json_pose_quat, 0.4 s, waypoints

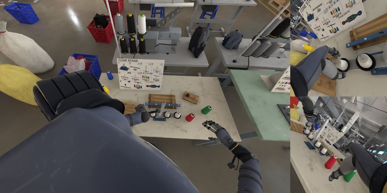R 493 -154 167, 12 59 -80, 20 77 60, 96, tips 15 -12 123, 21 106 124, 4 106 125, -13 107 122, -28 104 102. L 311 278 82, 0 -1 -100, -50 -87 1, 60, tips 15 -9 125, 24 -84 125, 6 -84 125, -10 -41 63, -22 -39 58. Base. Head 44 60. Camera 98 46 889, 36 35 -87, 70 -72 0
{"right": {"position": [0.493, -0.154, 0.167], "rotation": [0.024, 0.116, 0.942, 0.315], "gripper": 0.096, "thumb": [0.015, -0.012, 0.123], "index": [0.021, 0.106, 0.124], "middle": [0.004, 0.106, 0.125], "ring": [-0.013, 0.107, 0.122], "little": [-0.028, 0.104, 0.102]}, "left": {"position": [0.311, 0.278, 0.082], "rotation": [0.005, 0.966, -0.257, 0.003], "gripper": 0.060, "thumb": [0.015, -0.009, 0.125], "index": [0.024, -0.084, 0.125], "middle": [0.006, -0.084, 0.125], "ring": [-0.010, -0.041, 0.063], "little": [-0.022, -0.039, 0.058]}, "base": [0.000, 0.000, 0.000], "head": [0.769, 1.048]}

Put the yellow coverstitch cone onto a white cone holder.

{"right": {"position": [0.493, -0.154, 0.168]}, "left": {"position": [0.311, 0.278, 0.097], "rotation": [-0.001, 0.966, -0.257, 0.001], "ring": [-0.010, -0.041, 0.065], "little": [-0.021, -0.039, 0.058]}, "head": [0.767, 1.047]}
